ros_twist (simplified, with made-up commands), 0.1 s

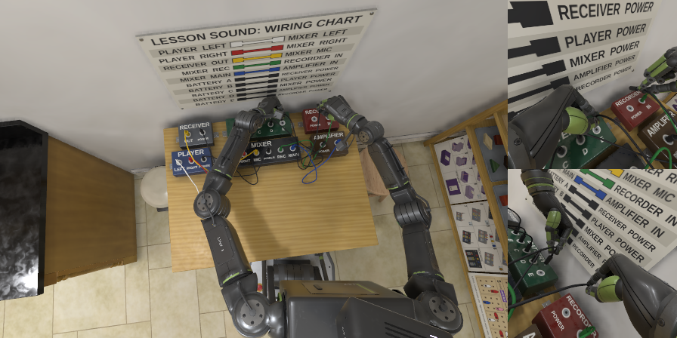R 698 -30 974, 37 32 -87, 67 56 49, 0, tips 13 41 125, 16 53 126, 7 44 65, -10 42 58, -22 41 52. L 687 112 954, -5 -56 -82, -100 8 1, 0, tips 15 -40 125, 16 -55 127, 7 -45 65, -10 -42 57, -22 -41 52. Base. Camera 251 217 1965, 21 0 -98, 1 -100 0

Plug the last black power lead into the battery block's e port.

right_twist: {linear: {x: 0.000, y: 0.000, z: 0.000}, angular: {x: 0.00, y: 0.00, z: 0.00}}
right_gripper: {position: 0.000}
right_thumb: {thumb_x: 0.000, thumb_y: 0.000, thumb_z: 0.000}
right_index: {index_x: 0.000, index_y: 0.000, index_z: 0.000}
right_middle: {middle_x: 0.000, middle_y: 0.000, middle_z: 0.000}
right_ring: {ring_x: 0.000, ring_y: 0.000, ring_z: 0.000}
right_little: {little_x: 0.000, little_y: 0.000, little_z: 0.000}
left_twist: {linear: {x: -0.007, y: 0.001, z: -0.051}, angular: {x: -0.06, y: 0.01, z: 0.08}}
left_gripper: {position: 0.000}
left_thumb: {thumb_x: 0.000, thumb_y: 0.000, thumb_z: 0.000}
left_index: {index_x: 0.000, index_y: 0.000, index_z: 0.000}
left_middle: {middle_x: 0.000, middle_y: 0.000, middle_z: 0.000}
left_ring: {ring_x: 0.000, ring_y: 0.000, ring_z: 0.000}
left_little: {little_x: 0.000, little_y: 0.000, little_z: 0.000}
cmd_vel: {linear: {x: 0.000, y: 0.000}, angular: {z: 0.00}}
